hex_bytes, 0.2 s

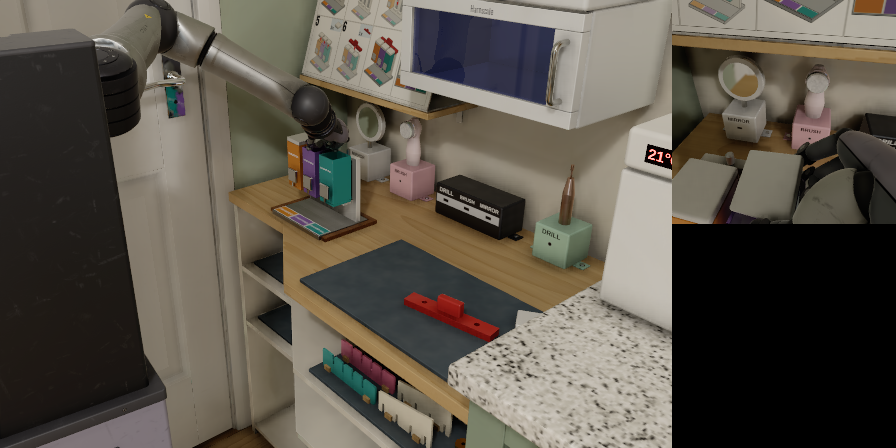R -37 457 1333, -39 71 59, 88 10 46, 19, tips 10 17 104, 16 59 105, 5 38 53, -8 37 47. Base. Camera 1365, 0 43 90, 100 1 0

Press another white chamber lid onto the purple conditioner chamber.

800800800800800800F4D7ED7C38187F88318198008008008007F980D800800800
